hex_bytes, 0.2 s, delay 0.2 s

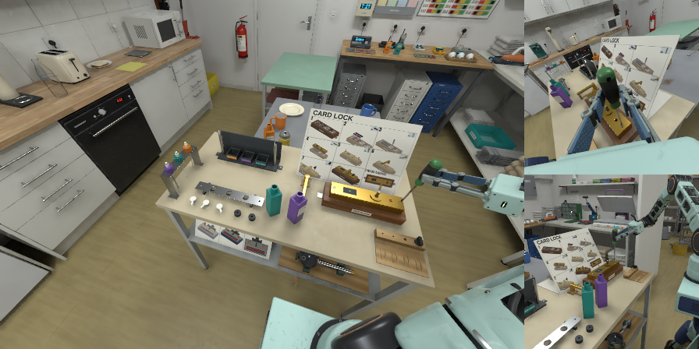R 532 452 413, -62 33 71, 75 1 66, 33. Base. Camera 681, 0 73 68, 100 0 0

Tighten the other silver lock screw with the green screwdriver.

7E1804827800800800FFF800800800
